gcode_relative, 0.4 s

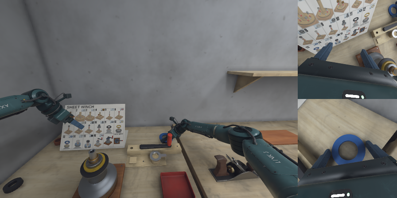R 670 -341 19, 53 37 -76, 57 -82 0, 110. L 674 206 236, 32 -40 -86, -76 -65 2, 88. Base. Head -18 19. Camera 118 -28 542, 90 -28 -33, -30 -95 0

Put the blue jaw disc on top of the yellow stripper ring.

T1 G91 G1 X-0.1 Y-0.2 Z-1.4 A0.0 B0.0 C0.0 S70.0
